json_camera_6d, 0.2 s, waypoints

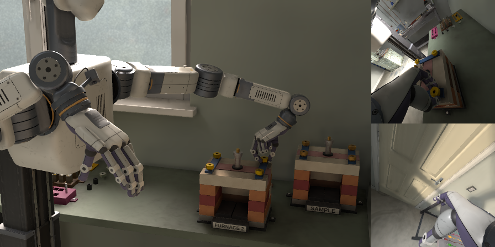R -138 105 1017, -1 95 30, 91 13 -39, 96, tips 15 -12 123, 21 106 124, 4 106 125, -13 107 122, -28 104 102. L 274 120 1928, -1 96 30, 100 -2 8, 20, tips 16 -29 124, 24 -65 125, 6 -64 125, -10 -43 56, -22 -42 51. Base. Camera 896, 0 -95 -30
{"right": {"position": [-0.138, 0.105, 1.017], "rotation": [0.410, -0.271, 0.871, 0.912, 0.128, -0.390], "gripper": 0.096, "thumb": [0.015, -0.012, 0.123], "index": [0.021, 0.106, 0.124], "middle": [0.004, 0.106, 0.125], "ring": [-0.013, 0.107, 0.122], "little": [-0.028, 0.104, 0.102]}, "left": {"position": [0.274, 0.120, 1.928], "rotation": [-0.086, -0.295, 0.952, 0.996, -0.020, 0.084], "gripper": 0.020, "thumb": [0.016, -0.029, 0.124], "index": [0.024, -0.065, 0.125], "middle": [0.006, -0.064, 0.125], "ring": [-0.010, -0.043, 0.056], "little": [-0.022, -0.042, 0.051]}, "base": [0.000, 0.000, 0.000]}

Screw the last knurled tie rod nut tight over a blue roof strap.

{"right": {"position": [-0.139, 0.105, 1.016], "rotation": [0.410, -0.271, 0.871, 0.912, 0.128, -0.390], "gripper": 0.096, "thumb": [0.015, -0.012, 0.123], "index": [0.021, 0.106, 0.124], "middle": [0.004, 0.106, 0.125], "ring": [-0.013, 0.107, 0.122], "little": [-0.028, 0.104, 0.102]}, "left": {"position": [0.273, 0.119, 1.928], "rotation": [-0.392, -0.277, 0.877, 0.920, -0.117, 0.374], "gripper": 0.028, "thumb": [0.016, -0.025, 0.125], "index": [0.024, -0.069, 0.125], "middle": [0.006, -0.068, 0.126], "ring": [-0.010, -0.042, 0.056], "little": [-0.022, -0.041, 0.052]}, "base": [0.000, 0.000, 0.000]}
